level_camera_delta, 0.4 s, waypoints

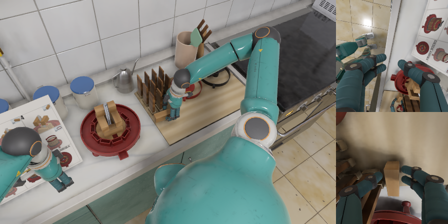R 51 878 634, -19 98 5, 41 12 -90, 37, tips 0 -28 145, 12 26 147, -12 27 147. L -269 702 261, 4 100 8, -64 -4 77, 22, tips 0 20 145, 12 -19 147, -12 -19 146. Base. Camera 924, 5 81 58, 100 -6 0

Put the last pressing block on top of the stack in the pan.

R500504500500500500495t500504500i500496500m500496500 L500500500500500500501t500500500i500500500m500500500
